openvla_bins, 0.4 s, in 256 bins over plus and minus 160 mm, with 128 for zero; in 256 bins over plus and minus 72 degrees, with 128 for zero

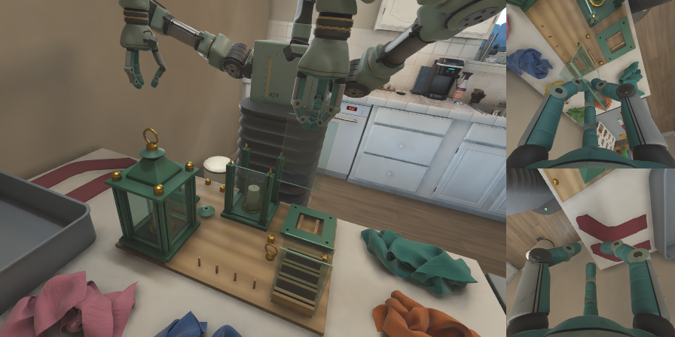R -322 -255 723, -9 86 50, -97 3 -23, 34, tips 0 -25 146, 22 13 146, -22 13 146. L 117 -91 486, -9 85 51, 36 -45 82, 0, tips 0 8 146, 5 -5 146, -5 -5 145. Base. Camera 530, 9 -86 -50

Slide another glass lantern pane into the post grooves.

128 128 128 128 128 128 62 128 128 128 128 128 128 128 128 128 105 80 182 127 127 128 39 128 128 128 128 128 128 128 128 128 128 128 128
